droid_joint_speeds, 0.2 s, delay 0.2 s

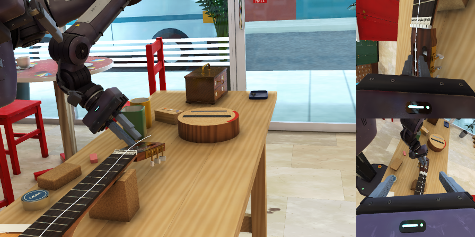R joints 111 65 -78 116 -66 53 -136, 393 -101 365, -12 75 -65, 85 42 33, 110. L joints 113 38 -126 141 -69 -53 -70, 433 149 109, 74 -2 -67, -66 -18 -73, 13. Torso joints 654. Camera 976 -691 463, -42 85 -30, 90 43 -7

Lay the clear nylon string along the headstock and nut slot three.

[0.00, 0.00, -0.01, -0.01, 0.00, 0.00, -0.01, 0.00, 0.42, 0.09, 0.43, 0.05, -0.26, 0.86, 0.05, 0.52, 0.000]
